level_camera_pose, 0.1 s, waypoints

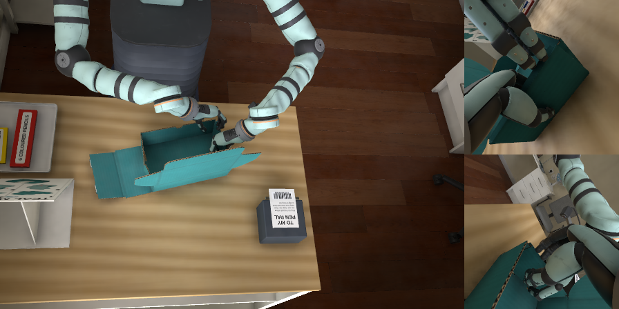R 162 1138 617, 28 94 -17, 93 -22 29, 29, tips 13 19 105, 18 62 106, 3 58 105. L 200 1195 569, 3 99 -12, 98 0 22, 4, tips 14 -29 103, 20 -46 105, 3 -46 103. Base. Camera 1221, 18 89 42, 98 -19 0
R541784404528594483593478529029t500500500i500500500m500500500 L550799392503599488598500522004t500500500i500500500m500500500 B500500500

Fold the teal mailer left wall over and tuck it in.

R540785404527595483593478529026i500488497m499506502 L550799392500599487599502517000t501483493i497512495m500503499
